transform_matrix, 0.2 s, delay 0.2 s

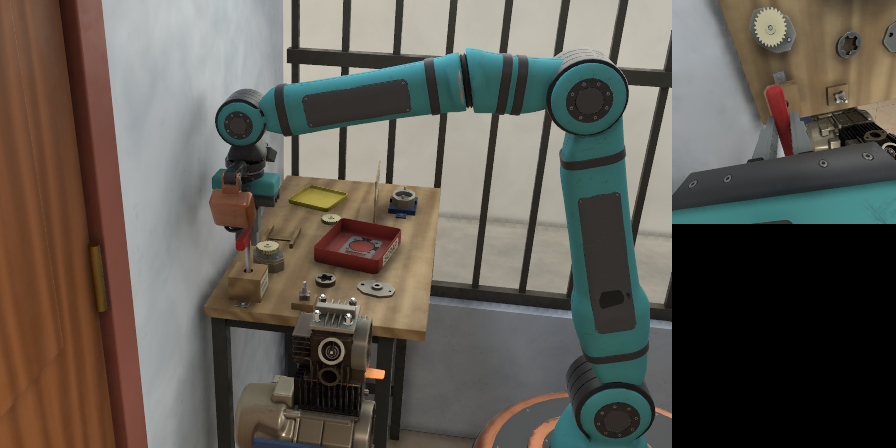R 744 -73 117, 0 0 -100, -99 16 0, 18. Base. Camera 590 1138 712, 0 -91 -42, -100 -1 3
matrix: -0.159 -0.987 0.002 0.744 -0.987 0.159 0.002 -0.073 -0.002 -0.002 -1.000 0.117; gripper: 0.018
base: 0.000 0.000 0.000

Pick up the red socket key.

matrix: -0.159 -0.987 0.003 0.744 -0.987 0.159 0.002 -0.073 -0.002 -0.003 -1.000 0.145; gripper: 0.000
